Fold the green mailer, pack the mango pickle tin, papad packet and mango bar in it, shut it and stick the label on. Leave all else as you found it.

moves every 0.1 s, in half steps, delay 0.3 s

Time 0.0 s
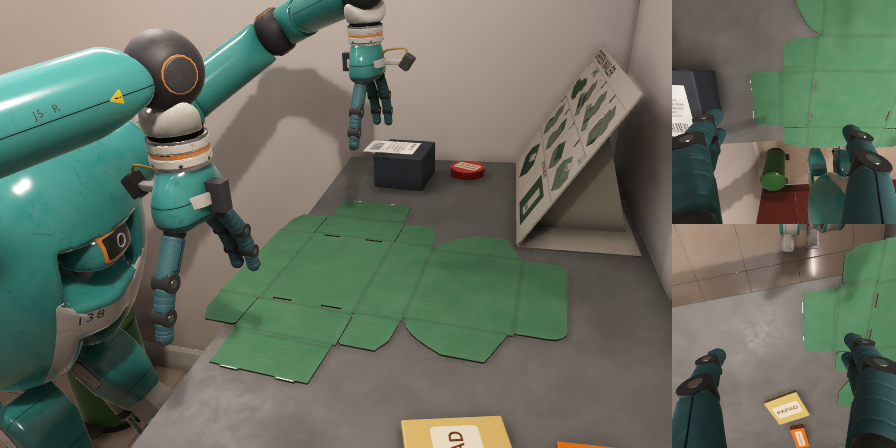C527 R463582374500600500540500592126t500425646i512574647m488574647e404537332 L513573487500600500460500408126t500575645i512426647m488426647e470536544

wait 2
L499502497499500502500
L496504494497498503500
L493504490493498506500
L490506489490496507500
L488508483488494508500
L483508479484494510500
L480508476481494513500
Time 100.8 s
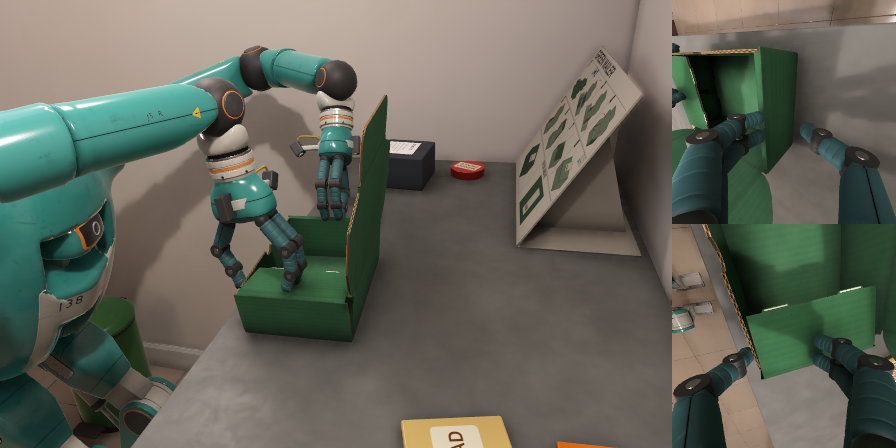C527 R472600407514598488591482463065t500459645i512541647m488540646e416540359 L496602462493585447523553582038t500526645i512471646m488472646e458556554

R496462498t500500499m500503500 Li500511501m500508500
R498476499t500497500i500501500m500510500 Lm500508500
Rt500496500m500511500 Lm500508500
Rm500508500 Li500511500
Lm500508499
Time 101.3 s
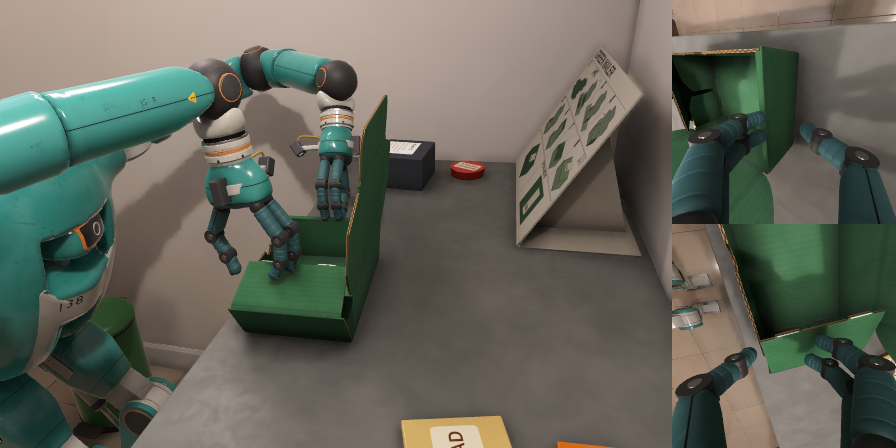C527 R470594407511599490592486462059t500461645i512542647m488532647e415539358 L496602461493584447523553582036t500526645i512472647m488473647e458556554

R504500495503496499500t500505500i500496500m500495500 Li500511499
R506486483511472496500t500512500i500488500m500488500e475502469
R506472468519446491500t500512500i500488500m500488500e455510444 Li500512499m500508498
R506464459525434489500t500511500i500488500m500489500e452520438
R508466459525432489500t500503499i500498499m500498499e458524448 Lm500508498
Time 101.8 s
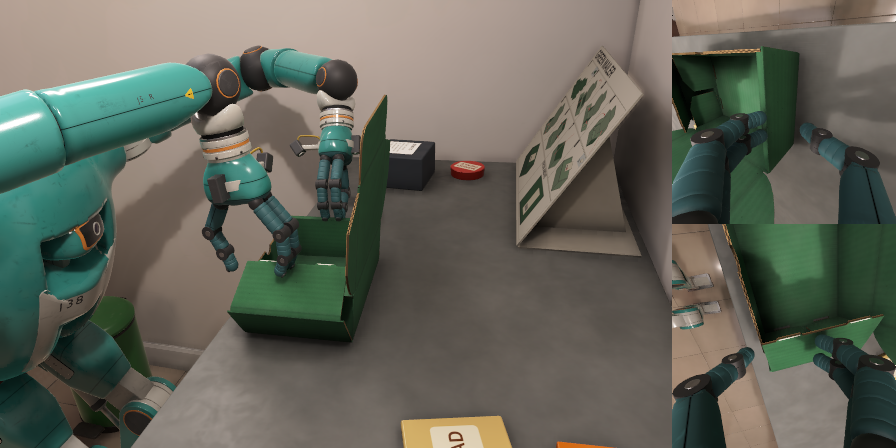C527 R471593407512599492593486466063t500460645i512541647m488539647e414538358 L496602461493584447523553581036t500526645i512473647m488474648e458556554

R509468462521432488500t500507499i500496499m500495499
R508472464518432484500t500507499i500495499m500494499 Li500511498
R507474466516434481500t500502501i500498501m500497501
R505480469513434477500t500505499i500495500m500496500
R504484473509434471500t500498501i500499501m500501501
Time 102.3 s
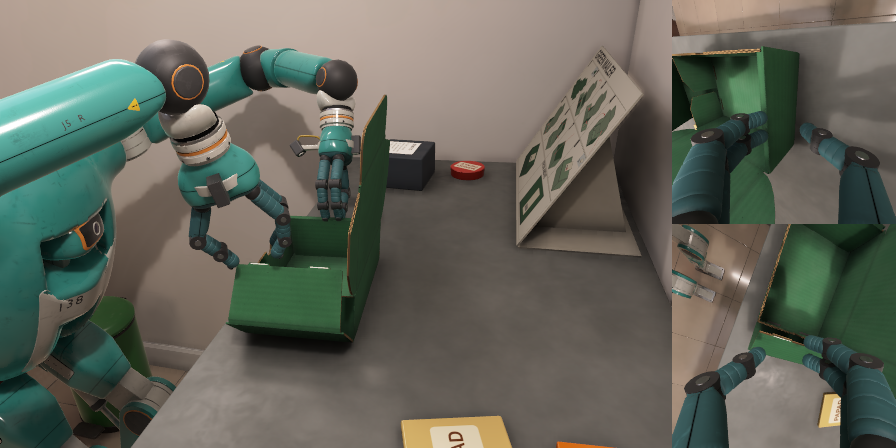C527 R472583397518596523595477522039t500472645i512529646m488527646e403543344 L496602461493584447523553581035t500526645i512474647m488474647e458556554

R503490475506436468500m500501500e475520477 Li500511499
R500494476505438465500e472516478
R499498473505440460500
R496504461510444459500
R494516451517450464500
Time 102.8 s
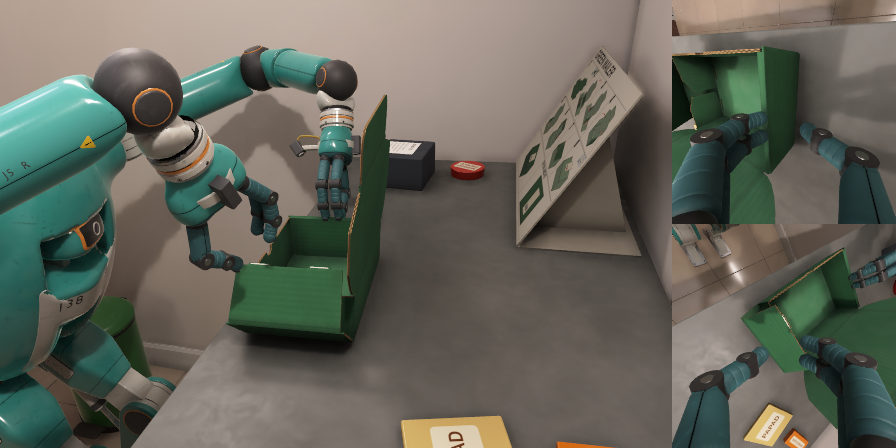C527 R472578390521587544557452567034t500474645i512526647m488525647e396550337 L496602461493584447523553582035t500526645i512474646m488475647e458556554

R494550451520468476500
R496584461521488488500
R498604479516496494500e471536482
R503602495510498498500 Lm500507499
R504566502
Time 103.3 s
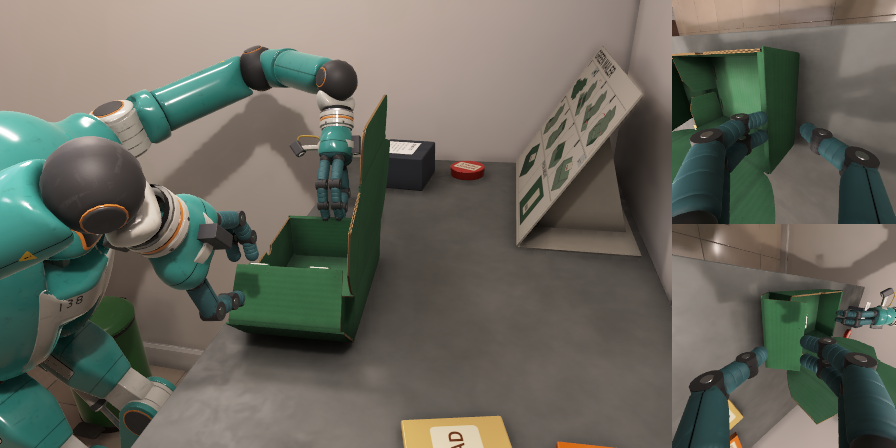C527 R470587379525571566508431572035t500473646i512526647m488525647e384562328 L496602461493584447523553582035t500526645i512474646m488475647e458556554

R502524501
hold
hold
hold
hold
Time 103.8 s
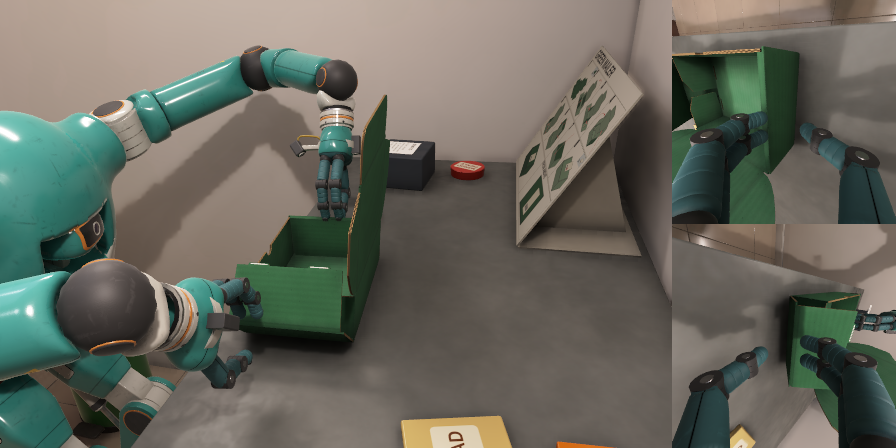C527 R469601378525568569507427568035t500473646i512526647m488525647e382566326 L496602461493584447523553582035t500526645i512474646m488475647e458556554

R504502502 Lm500506499
R504500502 Li500512499
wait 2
L501532503
hold
R506498516
